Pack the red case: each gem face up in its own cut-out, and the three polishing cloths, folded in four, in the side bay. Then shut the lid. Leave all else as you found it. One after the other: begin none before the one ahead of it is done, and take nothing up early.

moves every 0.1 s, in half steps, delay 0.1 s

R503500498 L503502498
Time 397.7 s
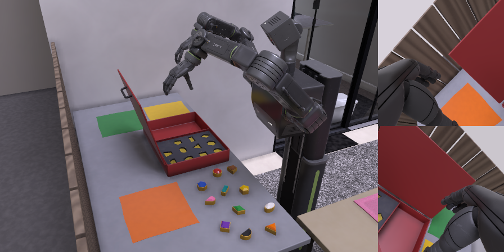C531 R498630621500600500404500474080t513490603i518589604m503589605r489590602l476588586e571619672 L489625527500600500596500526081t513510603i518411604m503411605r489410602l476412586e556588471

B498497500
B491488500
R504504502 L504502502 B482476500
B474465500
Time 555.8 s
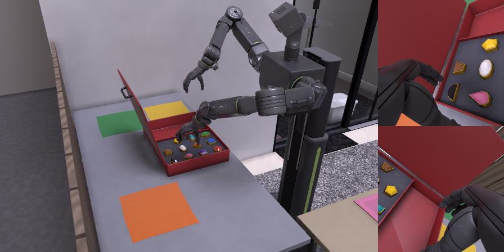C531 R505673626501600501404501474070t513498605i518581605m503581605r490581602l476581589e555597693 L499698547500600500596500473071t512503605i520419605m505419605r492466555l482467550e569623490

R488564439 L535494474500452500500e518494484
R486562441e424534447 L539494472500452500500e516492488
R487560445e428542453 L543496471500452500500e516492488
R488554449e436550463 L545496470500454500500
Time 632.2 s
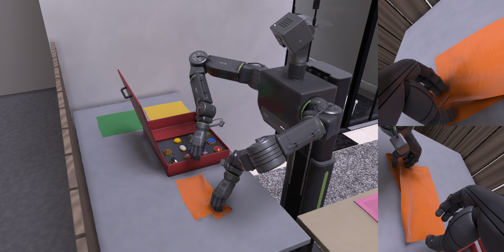C531 R510710537499600500460499408031t513517604i518561605m504561605r489561603l477563592e512635626 L527735488499600499572501569031t512482604i518439605m503439605r490438602l477437592e556646446

L503504500t500497500i500502500m500502500r500502500l500502500
Lt500495500i500504500m500505500r500505500l500504500
Ll500505500
Lt500496500i500504500m500505500r500504500l500505500
Lt500496500i500504500m500505500r500504500l500505500
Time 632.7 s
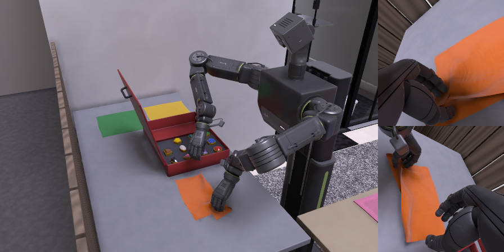C531 R510710537499600500460499408031t513517604i518561605m504561605r489561603l477563592e512635627 L527735488499600499572501569021t512477604i518443605m503444605r490443602l477442592e556646446

Lt500496500i500504500m500505500r500504500l500505500
Lt500496500i500504500m500505500r500504500l500505500
Lt500496500i500504500m500505500r500504500l500505500
Lt500496500i500504500m500505500r500504500l500505500
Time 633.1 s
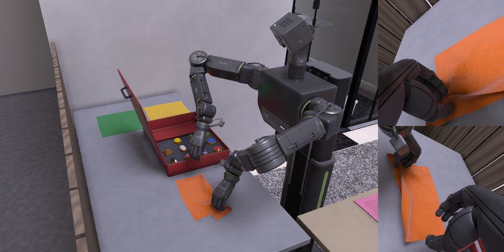C531 R510710537499600500460499408031t513517604i518561605m504561605r489561603l477563592e512635627 L527735488499600499572501569011t513473604i518448605m503451605r490448602l477448592e556646446

Lt500496500i500504500m500505500r500505500l500506500
Lt500496500i500504500m500505500r500505500l500506500
Lt500495500i500504500m500505500r500505500l500506500
Lt500495500i500505500m500506500r500505500l500506500
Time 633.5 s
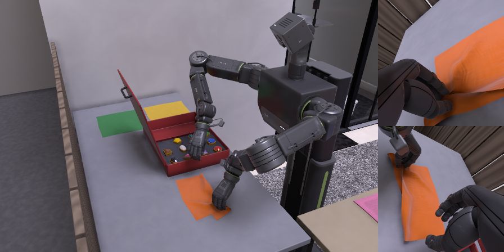C531 R510710537499600500460499408031t513517604i518561605m504561605r489561603l477563592e512635627 L527735488499600499573501569001t513469605i518453605m503456606r490454602l476456592e556646446

Lt500494500i500505500m500506500r500505500
Lt500493499i500506499r500505500
Lt500497499i500508498r500504500
Lm501503498r500503500
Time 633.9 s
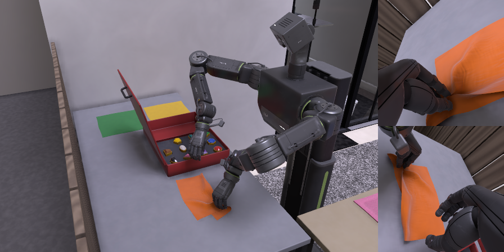C531 R510710537499600499460499408031t513517604i518561605m504561605r489561603l477563592e512635627 L527735488499600499573501569000t513469606i518454606m502458607r490460602l476460592e556646446

Lt500489497i499505498m501505497
Lt501484495i499506498m501505497
Lt501481494i499507497m501506497
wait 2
L502496499
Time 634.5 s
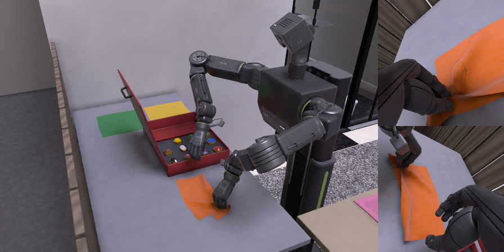C531 R510710537499600499460499408031t513517604i518561605m504561605r489561603l477563592e512635626 L527735488499600499573501569000t513469606i518455606m503459607r490462602l476460592e556646446

L503490500
L506482501500502500500e500478497
L508476501500504500500e500472497
L512472503500506500500e500466500
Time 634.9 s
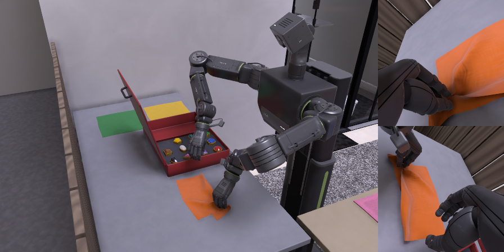C531 R510710537499600500460499408031t513517604i518561605m504561605r489561603l477563592e512635626 L527733488499600499573501569000t513469606i518455606m504458607r490462602l476460592e556644446

R503502500 L518472507500506500500e500468500
L522472509500506500500e496464508
L526476511500506500500e494466512
L520484507e496472505
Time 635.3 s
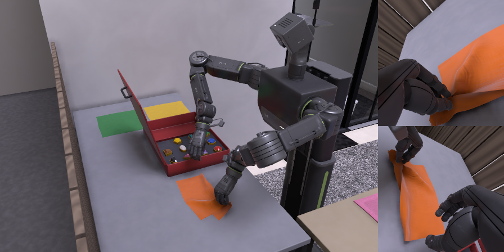C531 R510710537499600500460499408031t513517604i518561605m504561605r489561603l477563592e513636627 L529729489499600499575501566000t513469606i518455606m504458607r490462602l476460592e556638447

L515492504e498484504
L508498501e498490504
Le500498500
hold
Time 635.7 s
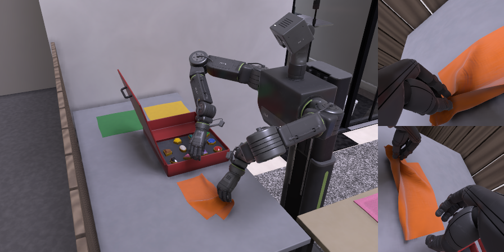C531 R510710537499600500460499408031t513517604i518561605m504561605r489561603l477563592e512636627 L531727489499600499576501565000t513469606i518455606m504458607r490462602l476460592e556637447

hold
L514500505500502500500e494488509
L524500509500504500500e490486517
L535502517500506500500e483480527
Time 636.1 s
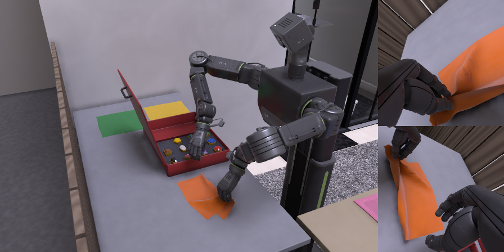C531 R510710537499600500460499408031t513517604i518561605m504561605r489561603l477563592e513636627 L532727490499600500576501565000t513469606i518455606m504458607r490462602l476460592e555636448

L540504520500506500500e479480535
L541508519500506500500e476482542
L541510519500506500500e476486545
L531510512e482488533
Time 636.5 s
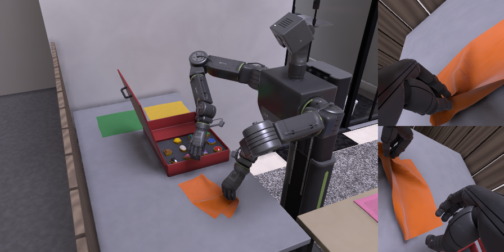C531 R510710537499600500460499408031t513517604i518561605m504561605r489561603l477563592e512636627 L537728492499600500578501563000t513469606i518455606m504458607r490462602l476460592e553634452

L520506507e490494520
L510504503500502500500
hold
hold
